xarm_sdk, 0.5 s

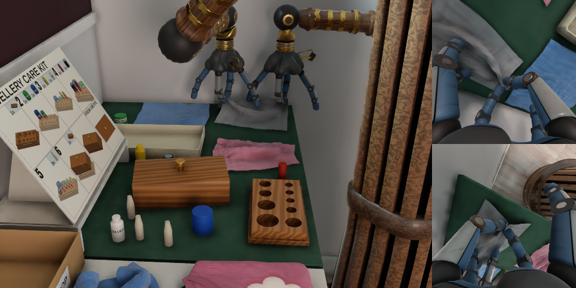R 535 -139 69, -1 0 -100, -57 82 0, 0, tips 0 -11 174, 115 0 177, 0 8 173, -116 0 177. L 668 6 69, 0 0 -100, -57 82 0, 0, tips 0 11 175, 116 0 177, 0 -9 173, -116 0 177. Base. Camera -606 883 652, 75 -49 -44, -55 -83 -1
right.set_servo_cartesian([534.5, -138.6, 68.6, 179.7, -0.2, -145.2])
right.set_gripper_position(0)
right.move_thumb(0.0, -10.8, 174.2)
right.move_index(115.3, 0.0, 176.8)
right.move_middle(0.2, 8.0, 172.7)
right.move_ring(-116.1, 0.1, 177.2)
left.set_servo_cartesian([668.4, 6.0, 68.7, 179.9, -0.1, -145.3])
left.set_gripper_position(1)
left.move_thumb(0.0, 10.6, 174.6)
left.move_index(115.7, 0.1, 176.8)
left.move_middle(-0.3, -9.3, 172.7)
left.move_ring(-115.9, 0.0, 176.8)
base.move(0.0, 0.0, 0.0)

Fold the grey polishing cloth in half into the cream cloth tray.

right.set_servo_cartesian([535.0, -138.4, 68.3, 180.0, 0.2, -145.2])
right.move_thumb(0.0, -2.4, 168.9)
right.move_index(115.4, 0.0, 176.7)
right.move_middle(0.2, -5.0, 164.3)
right.move_ring(-115.6, 0.1, 177.4)
left.set_servo_cartesian([668.4, 6.1, 68.6, 179.9, -0.1, -145.3])
left.set_gripper_position(0)
left.move_thumb(0.0, 1.2, 168.7)
left.move_index(115.9, 0.1, 177.1)
left.move_middle(-0.3, 3.2, 164.7)
left.move_ring(-116.0, 0.0, 176.4)
base.move(-0.1, 0.1, 0.0)
